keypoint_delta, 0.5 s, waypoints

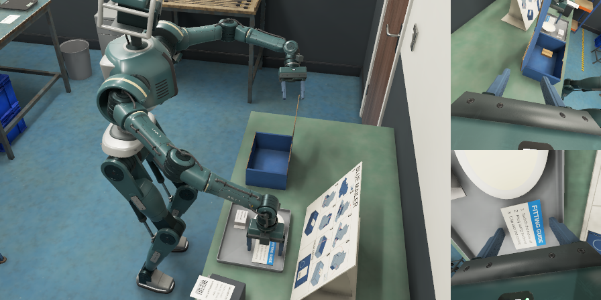R 124 1264 979, 0 100 1, 98 0 -20, 92. L 273 1071 1609, 0 61 -80, -100 1 0, 64. Base. Camera 2080, 0 65 76, 100 1 0

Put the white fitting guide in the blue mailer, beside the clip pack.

R501502499541499493454500511 L501501500499499499499499499 B500500500
